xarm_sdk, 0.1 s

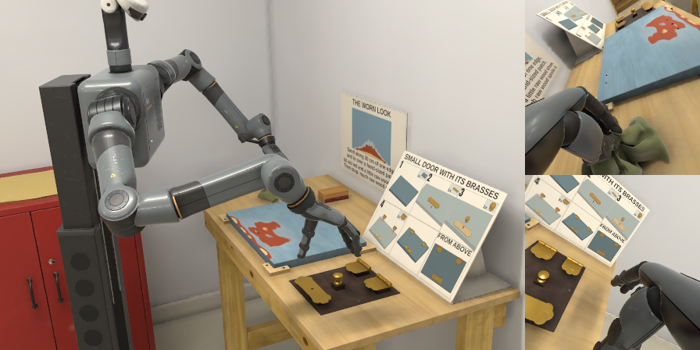R 586 -428 195, 0 0 -100, 97 23 0, 96, tips 17 -13 122, 29 106 123, 6 107 125, -18 107 121. L 454 415 62, -6 -6 -100, -69 73 0, 0, tips 15 -44 121, 24 -58 125, 6 -57 125, -13 -50 121. Camera 499 -1639 803, -4 94 -33, 100 2 -5
right.set_servo_cartesian([585.7, -427.7, 195.2, 179.8, 0.2, 103.3])
right.set_gripper_position(850)
right.move_thumb(16.9, -12.7, 121.9)
right.move_index(29.1, 106.0, 123.5)
right.move_middle(5.6, 107.0, 124.6)
right.move_ring(-18.0, 106.8, 121.1)
left.set_servo_cartesian([454.2, 414.8, 62.2, 179.9, -4.9, -136.6])
left.set_gripper_position(0)
left.move_thumb(15.3, -44.4, 120.7)
left.move_index(24.4, -57.6, 125.1)
left.move_middle(5.6, -57.3, 124.9)
left.move_ring(-12.8, -49.7, 121.3)

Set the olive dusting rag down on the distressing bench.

right.set_servo_cartesian([585.6, -427.7, 195.1, 179.8, 0.1, 103.3])
right.move_thumb(16.8, -12.7, 121.9)
left.set_servo_cartesian([453.4, 414.4, 29.4, 179.7, -4.5, -136.5])
left.move_thumb(21.9, -73.0, 104.4)
left.move_index(22.5, -33.2, 113.3)
left.move_middle(5.6, -44.3, 118.4)
left.move_ring(-12.9, -49.4, 121.2)
